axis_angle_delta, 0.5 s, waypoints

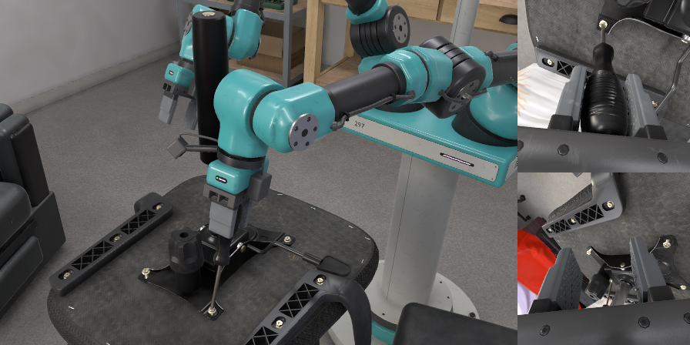R 713 -260 973, 48 -1 -88, -86 21 -47, 49. L 877 54 963, 23 -4 -97, -95 -23 -21, 34. Camera 1319 519 1450, -63 -57 -53, -67 74 0

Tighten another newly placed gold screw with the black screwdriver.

right position: 0.0 0.0 0.0
left position: -0.1 0.0 0.4; rotation: -0.23 0.04 0.97 47.5; gripper: 0.0
